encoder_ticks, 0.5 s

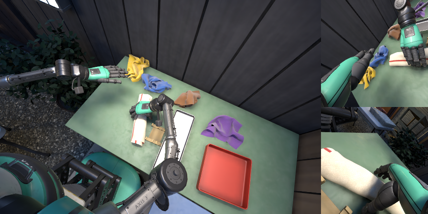R joints 60 31 -73 62 108 -73 -93, 483 -108 783, -4 7 -100, -36 93 8, 92, tips 15 -7 124, 21 100 126, 4 100 126, -13 101 121, -27 99 105. L joints 49 48 -56 111 47 -52 22, 516 87 918, 13 -11 -99, -81 56 -17, 30, tips 56 -104 74, 27 -143 97, 4 -154 102, -17 -145 97, -40 -123 85. Torso joints 287. Base. Camera 238 -305 1560, 41 15 -90, 45 -89 5
2734,2402,1217,2757,3279,1213,988,92,15,-7,124,21,100,126,4,100,126,-13,101,121,-27,99,105,2602,2597,1410,3313,2582,1454,2296,30,56,-104,74,27,-143,97,4,-154,102,-17,-145,97,-40,-123,85,287,0,0,2048

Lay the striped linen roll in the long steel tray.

2730,2399,1220,2747,3283,1213,977,74,15,4,124,21,89,126,4,90,126,-13,89,121,-27,89,109,2602,2597,1410,3313,2582,1454,2296,30,56,-104,75,27,-143,97,4,-154,102,-17,-145,97,-40,-122,86,287,0,0,2048
